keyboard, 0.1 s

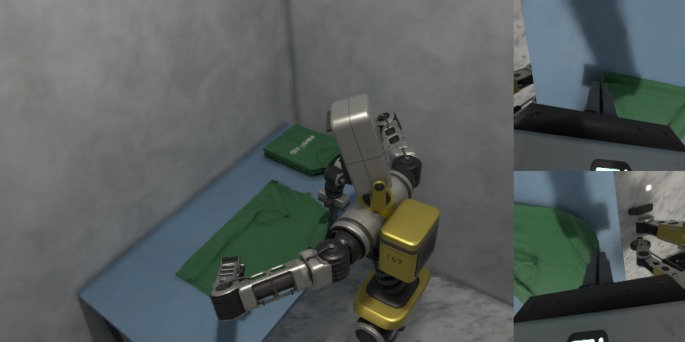R 141 1291 1318, -4 100 3, 77 6 -63, 2. L -238 1355 985, -3 100 3, -77 -4 64, 3. Base. Camera 1404, -8 61 79, 99 13 0

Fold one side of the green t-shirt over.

R> a9 r7 w8 k1 l1 x2 L> a2 r3 w2 k1 x3
